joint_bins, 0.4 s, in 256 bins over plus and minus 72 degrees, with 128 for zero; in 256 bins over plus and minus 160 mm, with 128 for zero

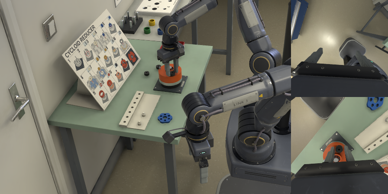R joints 14 29 38 98 -38 71 -101, 449 -151 99, 0 1 -100, 64 77 0, 32. L joints 7 -21 -27 105 -26 84 -4, 202 461 200, 0 0 -100, 47 -88 0, 110. Torso joints 405. Base. Camera -10 1367 1186, 29 -74 -61, -95 -30 -9

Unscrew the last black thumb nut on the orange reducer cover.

117 124 112 128 136 124 202 73 128 128 128 128 128 128 128 255 128 128 128 128
